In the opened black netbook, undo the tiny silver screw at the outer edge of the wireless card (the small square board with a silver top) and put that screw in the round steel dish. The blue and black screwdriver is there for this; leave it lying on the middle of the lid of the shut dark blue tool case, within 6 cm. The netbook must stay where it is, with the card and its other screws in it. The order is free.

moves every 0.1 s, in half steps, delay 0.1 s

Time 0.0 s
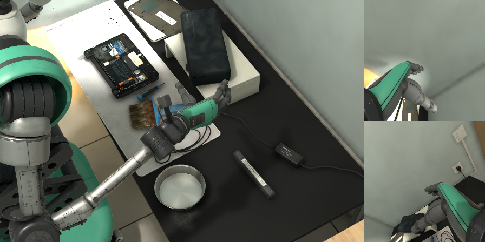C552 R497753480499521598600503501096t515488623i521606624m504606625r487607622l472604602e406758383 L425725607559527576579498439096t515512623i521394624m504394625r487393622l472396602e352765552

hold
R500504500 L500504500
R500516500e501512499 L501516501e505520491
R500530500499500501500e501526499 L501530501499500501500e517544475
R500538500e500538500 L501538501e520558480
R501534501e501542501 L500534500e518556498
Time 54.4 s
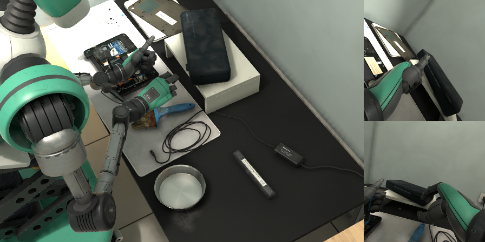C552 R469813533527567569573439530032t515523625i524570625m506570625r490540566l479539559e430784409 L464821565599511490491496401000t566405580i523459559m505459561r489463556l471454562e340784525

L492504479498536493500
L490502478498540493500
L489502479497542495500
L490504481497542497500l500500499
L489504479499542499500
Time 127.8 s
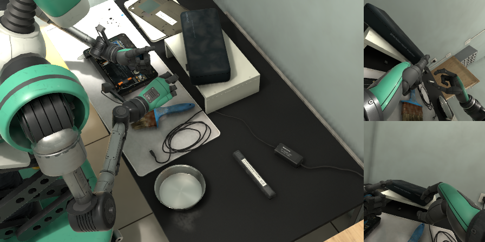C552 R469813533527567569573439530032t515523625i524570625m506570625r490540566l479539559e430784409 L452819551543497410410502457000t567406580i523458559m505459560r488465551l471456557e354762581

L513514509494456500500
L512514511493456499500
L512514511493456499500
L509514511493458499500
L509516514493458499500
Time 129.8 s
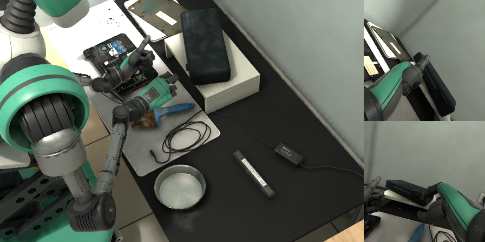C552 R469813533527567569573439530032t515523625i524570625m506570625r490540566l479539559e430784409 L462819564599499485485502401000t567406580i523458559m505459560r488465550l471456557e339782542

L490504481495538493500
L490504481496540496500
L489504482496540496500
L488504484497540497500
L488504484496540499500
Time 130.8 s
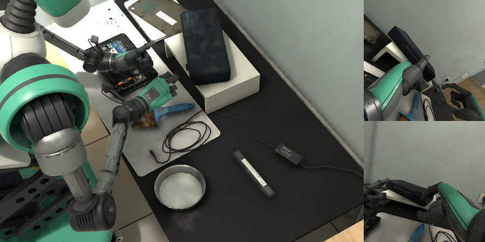C552 R469813533527567569573439530032t515523625i524570625m506570625r490540566l479539559e430784409 L455818553563496423423501437000t567406580i523458559m505459560r488465550l471456557e347765577

L481504488499542499500
L481504491497542500500
L481504494497542500500
L481504494497542500500
L480504495497542500500
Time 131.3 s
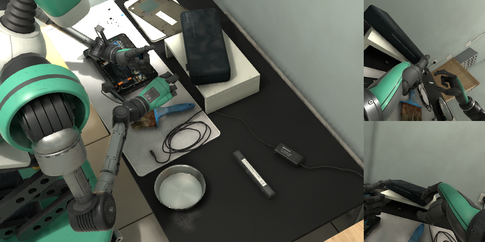C552 R469813533527567569573439530032t515523625i524570625m506570625r490540566l479539559e430784409 L449818551531495405405501469000t567406580i523458559m505459560r488465550l471456557e356762582

L481504497499542501500
L483504498499540501500
L484504499497534500500
hold
hold
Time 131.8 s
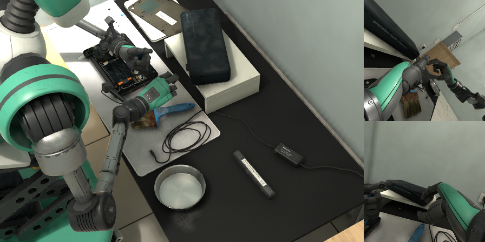C552 R469813533527567569573439530032t515523625i524570625m506570625r490540566l479539559e430784409 L444818550502495400400501498000t567406580i523458559m505459560r488465550l471456557e366762582

hold
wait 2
L500508500
L503512497499494501500
L510512498499478501500
L513512501497464500500
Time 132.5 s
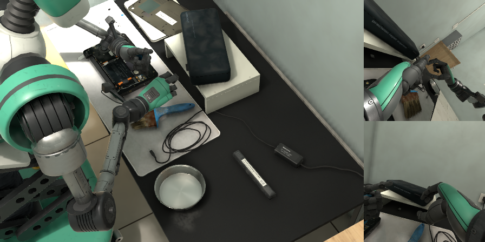C552 R469813533527567569573439530032t515523625i524570625m506570625r490540566l479539559e430784409 L445819550508496400400501492000t567406580i523458559m505459560r488465550l471456557e364762582

L517514502496458502500
L517514502496458502500
L514512505494458500500
L512512508493458499500
L515512511492456500500
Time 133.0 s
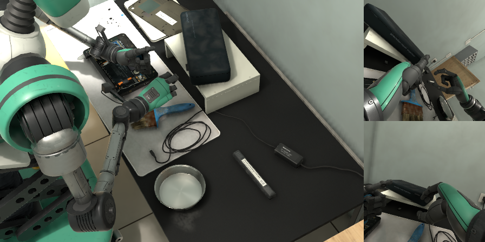C552 R469814533527567569573439530032t515523625i524570625m506570625r490540566l479539559e430784409 L451819551542497409410502457000t567406580i523458559m505459560r488465550l471456557e353763580

L516514509493456502500
L513516509494456500500
L511514512493456499500
L511514512493456499500
L511516512493458499500
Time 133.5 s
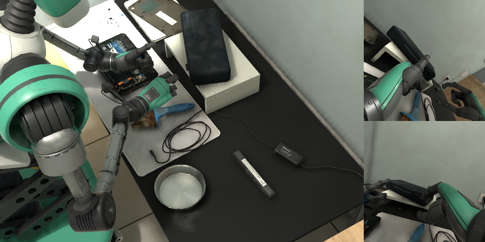C552 R469813533527567569573439530032t515523625i524570625m506570625r490540566l479539559e430784409 L457819555573498431431502427000t567406580i523458559m505459560r488465550l471456557e344768572

L508516512494456497500
L506516514494456497500
L504516517493456496500
L504518517493456496500
L502518515493456496500
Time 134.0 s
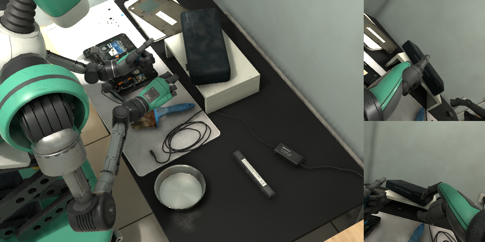C552 R469813533527567569573439530032t515523625i524570625m506570625r490540566l479539559e430784409 L461819560593498462462502407000t567406580i523458559m505459560r488466550l471456557e338777554

L502518515494456497500
L501518517494456497500
L498518514494462495500
hold
hold
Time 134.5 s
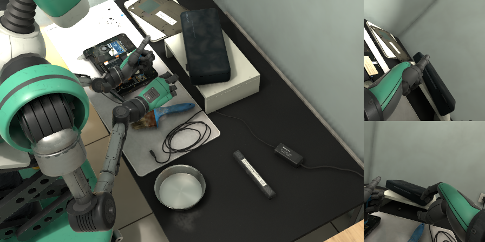C552 R469813533527567569573439530032t515523625i524570625m506570625r490540566l479539559e430784409 L463819565600498491491502400000t567406580i523458559m505459560r488465550l471456557e341784535

L494518500494496495500
hold
hold
L493514496495506493500
L491510489495520493500
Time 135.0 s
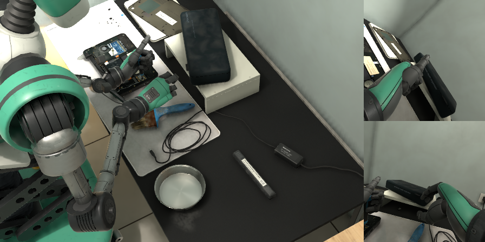C552 R469813533527567569573439530032t515523625i524570625m506570625r490540566l479539559e430784409 L462818564599498490490502401000t567406580i523458559m505459560r488465550l471456557e340783536

L491506484495532493500
L492506482496538496500
L492504482496540496500
L489502482496540496500
L489504482497540497500
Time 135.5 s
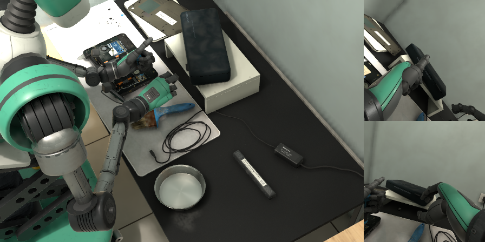C552 R469813533527567569573439530032t515523625i524570625m506570625r490540566l479539559e430784409 L460818559590497457457501410000t567406580i523458559m505459560r488465550l471456557e338776557

L488504484497540497500l500500499
L485504484497540497500
L485504487496542499500
L485504487497542500500
L484504488497542500500
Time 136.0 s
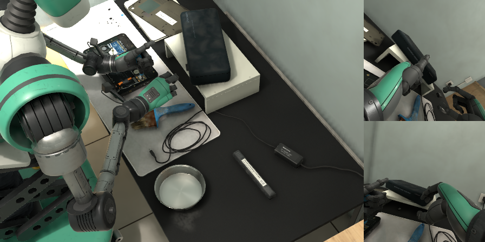C552 R469813533527567569573439530032t515523625i524570625m506570625r490540566l479539559e430784409 L456818554569496428428501431000t567406580i523458559m505459560r488465550l471456557e344767574

L484504488497542500500
L482504490497542500500
L481504491499540499500
L483504492497540500500
L481504494497542500500
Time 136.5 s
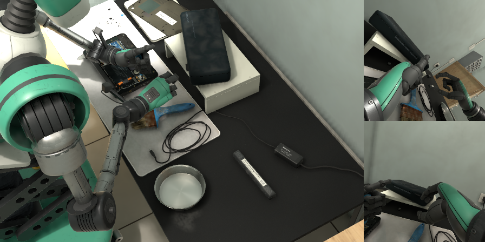C552 R469813533527567569573439530032t515523625i524570625m506570625r490540566l479539559e430784409 L450818551538496408408501462000t567406580i523458559m505459560r488465550l471456557e354762581

L481504497497542500500
L481504497497542500500
L480504498497542500500
L483504498499534499500
L490502499497520500500
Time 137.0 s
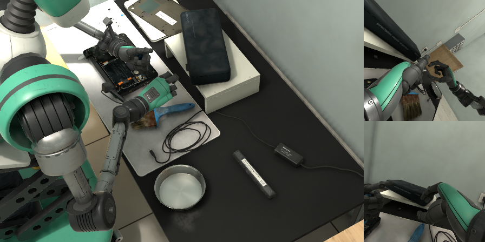C552 R469813533527567569573439530032t515523625i524570625m506570625r490540566l479539559e430784409 L444818550504496400400501496000t567406580i523458559m505459560r488465550l471456557e365762582

hold
hold
hold
L500506500
L500508500
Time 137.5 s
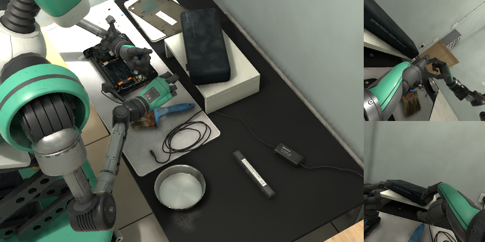C552 R469813533527567569573439530032t515523625i524570625m506570625r490540566l479539559e430784409 L444818550500495400400501500000t567406580i523458559m505459560r488465550l471456557e367762582

L503512497500492500500
L510512498499476501500
L514514499499464501500
L517514502496458502500
L516512503494458500500
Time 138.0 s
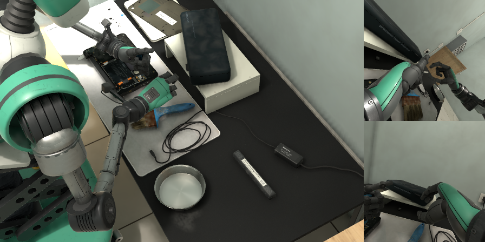C552 R469813533527567569573439530032t515523625i524570625m506570625r490540566l479539559e430784409 L448819550522497402402502478000t567406580i523458559m505459560r488465550l471456557e359762582

L514514505494458500500
L516514506494456500500
L515514508494456500500
L513514509493456499500
L512514511493456499500
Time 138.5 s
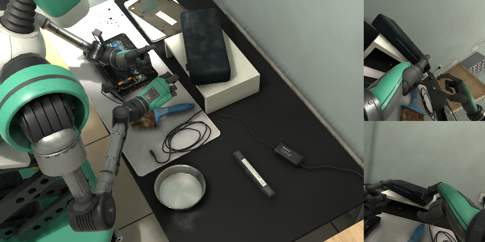C552 R469813533527567569573439530032t515523625i524570625m506570625r490540566l479539559e430784409 L454819552556498417417502444000t567406580i523458559m505459560r488466550l471456557e348765577

L512514511493456499500
L509514514491458498500
L509516516491456498500
L509516514493456499500
L508518515493456499500
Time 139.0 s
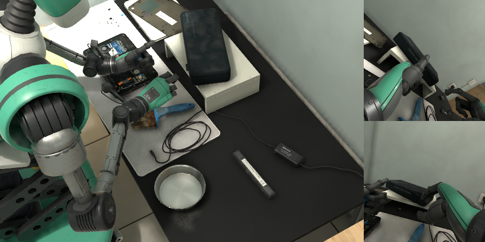C552 R469813533527567569573439530032t515523625i524570625m506570625r490540566l479539559e430784409 L459819556582498443443502418000t567406580i523458559m505459560r488465550l471456557e340772565

L505516515493456496500
L504516517493456496500
L504518517494456497500
L502518515494456497500
L498516517494456495500
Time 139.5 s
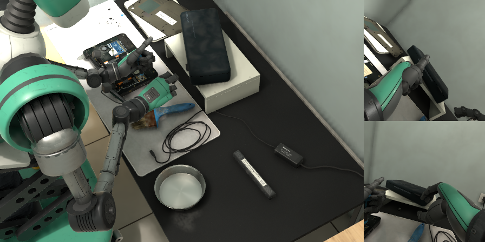C552 R469813533527567569573439530032t515523625i524570625m506570625r490540566l479539559e430784409 L462819562597499476476502403000t567406580i523458559m505459560r488465550l471456557e338781543

L498518514494462495500
hold
hold
Lr500497497
hold
L493514496495504493500
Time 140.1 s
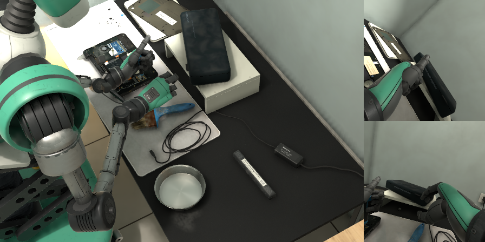C552 R469813533527567569573439530032t515523625i524570625m506570625r490540566l479539559e430784409 L463819565600499491491502400000t567406580i523458559m505459560r488466550l471456557e341784533

L491510489495520493500
L491506484495532493500
L491504484494538495500
L492504482496540496500
L492504482497540497500
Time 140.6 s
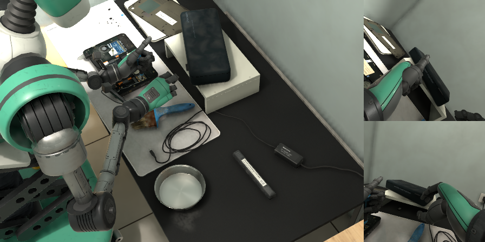C552 R469813533527567569573439530032t515523625i524570625m506570625r490540566l479539559e430784409 L461818561595497467467501405000t567406580i523458559m505459560r488466549l471456557e337778551

L488504484497540497500
L488502484497540497500
L486502485497540497500
L485504487496542499500
L484504488496542499500
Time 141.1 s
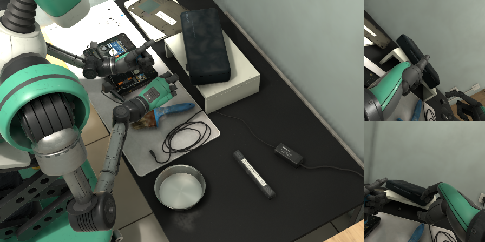C552 R469813533527567569573439530032t515523625i524570625m506570625r490540566l479539559e430784409 L457818555577496436436501423000t567406580i523458559m505459560r488466549l471456557e342769570

L482504487499542499500
L482504487499542499500
L484504491497540500500
L483504492497540500500
L483504492497542500500
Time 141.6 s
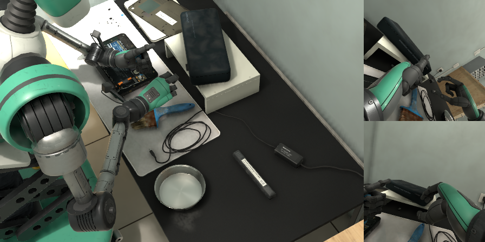C552 R469813533527567569573439530032t515523625i524570625m506570625r490540566l479539559e430784409 L452818552548496413412501452000t567406580i523458559m505459560r488466549l471456557e351763580

L481504494497542500500
L478504494499542499500
L480504495499542499500
L483502498497542500500
L484502499497534500500
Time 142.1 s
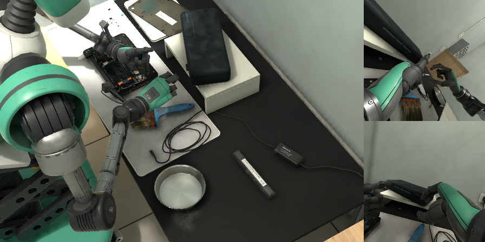C552 R469813533527567569573439530032t515523625i524570625m506570625r490540566l479539559e430784409 L446818550513496401401501487000t567406580i523458559m505459560r488466549l471456557e363762582

L490502499497520500500
hold
hold
hold
L500504500
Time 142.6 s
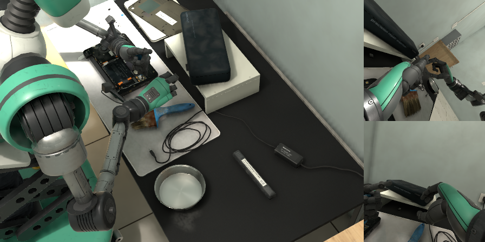C552 R469813533527567569573439530032t515523625i524570625m506570625r490540566l479539559e430784409 L444818550500495400400501500000t567405580i523458559m505459560r488466549l471456557e366762582

L500508500
L504512498499492501500
L510512498499476501500
L513512501497464500500
L517514502496458502500
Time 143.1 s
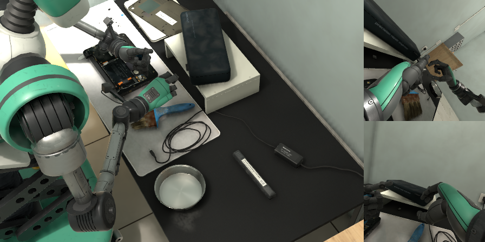C552 R469813533527567569573439530032t515523625i524570625m506570625r490540566l479539559e430784409 L446819550514497401401502486000t567405580i523458559m505459560r488466549l471456557e361762582

L519514503496456502500
L516512506494456500500
L513512506493458499500
L513514509493458499500
L516514509494456500500
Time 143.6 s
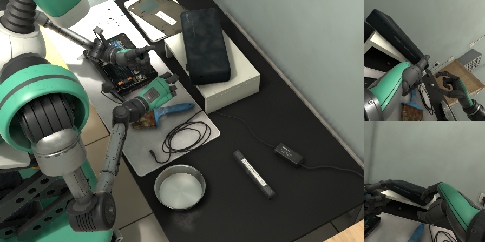C552 R469813533527567569573439530032t515523625i524570625m506570625r490540566l479539559e430784409 L452819552549497413413502451000t567406580i523458559m505459560r488466549l471456557e350764578

L513514509494456500500
L512514511493458499500
L511514515491456498500
L511514515491456498500
L508516512494456497500
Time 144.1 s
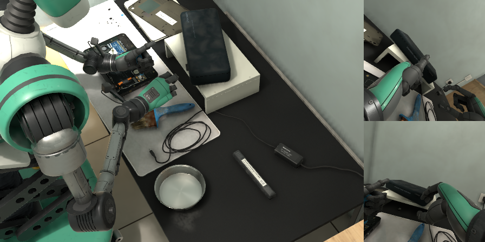C552 R469813533527567569573439530032t515523625i524570625m506570625r490540566l479539559e430784409 L458819556577498437437502422000t567406580i523458559m505459560r488466549l471456557e341771568

L506516514494456497500
L505516515494456497500
L504516517493456496500
L502516518493456496500
L504518517494456497500
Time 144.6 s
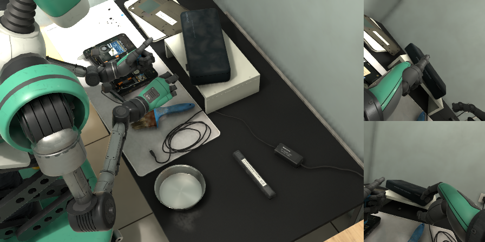C552 R469813533527567569573439530032t515523625i524570625m506570625r490540566l479539559e430784409 L461819561595498469469502405000t567406580i523458559m505459560r488466549l471456557e338780546

L499518516496456496500
L496518513494464495500
L496518507494478495500
hold
hold
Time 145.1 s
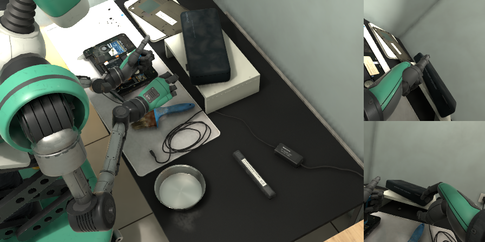C552 R469813533527567569573439530032t515523625i524570625m506570625r490540566l479539559e430784409 L462819565600499492492502400000t567406580i523458559m505459560r488466548l471456557e341784531

L494518500
L493514496495506493500
L492510488495522493500
L491506484495534493500
L492504485494538495500
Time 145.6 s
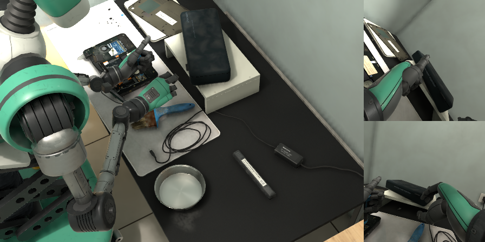C552 R469814533527567569573439530032t515523625i524570625m506570625r490540566l479539559e430784409 L462818562597498478478501402000t567406580i523458559m505459560r488465549l471456557e338782540

L492504482496540496500
L492504482497540497500
L488504484497540497500
L488504484497540497500
L486504485497540497500
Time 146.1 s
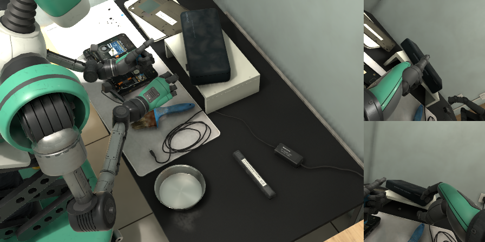C552 R469813533527567569573439530032t515523625i524570625m506570625r490540566l479539559e430784409 L459818557583497445445501417000t567406580i523458559m505459560r488465549l471456557e339773563

L484504485497542497500
L484504488496542499500
L485504487497542500500
L484504488497542500500
L481504488499542499500
